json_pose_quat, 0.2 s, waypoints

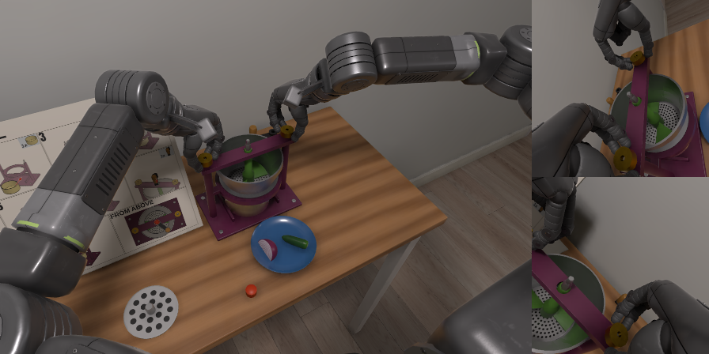R 532 -18 186, 0 -1 -100, 98 22 0, 26, tips 14 27 124, 23 69 125, 6 67 125, -9 41 57, -21 41 52. L 536 163 187, 0 1 -100, -52 85 1, 26, tips 18 -25 124, 24 -66 125, 7 -67 125, -10 -40 59, -22 -41 53. Base. Camera 73 301 666, 57 -34 -75, -48 -87 2
{"right": {"position": [0.532, -0.018, 0.186], "rotation": [0.001, 0.626, 0.779, -0.003], "gripper": 0.026, "thumb": [0.014, 0.027, 0.124], "index": [0.023, 0.069, 0.125], "middle": [0.006, 0.067, 0.125], "ring": [-0.009, 0.041, 0.057], "little": [-0.021, 0.041, 0.052]}, "left": {"position": [0.536, 0.163, 0.187], "rotation": [0.000, -0.270, 0.963, 0.005], "gripper": 0.026, "thumb": [0.018, -0.025, 0.124], "index": [0.024, -0.066, 0.125], "middle": [0.007, -0.067, 0.125], "ring": [-0.010, -0.040, 0.059], "little": [-0.022, -0.041, 0.053]}, "base": [0.000, 0.000, 0.000]}

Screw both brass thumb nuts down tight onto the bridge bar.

{"right": {"position": [0.533, -0.017, 0.186], "rotation": [-0.001, 0.429, 0.903, 0.000], "thumb": [0.014, 0.026, 0.124], "ring": [-0.010, 0.040, 0.058], "little": [-0.021, 0.040, 0.052]}, "left": {"position": [0.537, 0.162, 0.187], "rotation": [-0.001, -0.479, 0.878, 0.000], "index": [0.024, -0.065, 0.125], "little": [-0.021, -0.041, 0.053]}}
